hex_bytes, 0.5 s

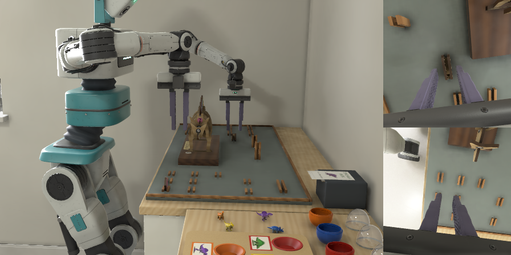R -35 290 1408, 1 100 0, 100 -1 -7, 24. L 184 401 1922, 0 100 0, -100 0 7, 40. Base. Camera 466, 0 20 98, 100 -1 0

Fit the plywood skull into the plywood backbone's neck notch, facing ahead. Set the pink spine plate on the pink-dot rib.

3426F8AD7800800800D02800800800800800800B0B800800800
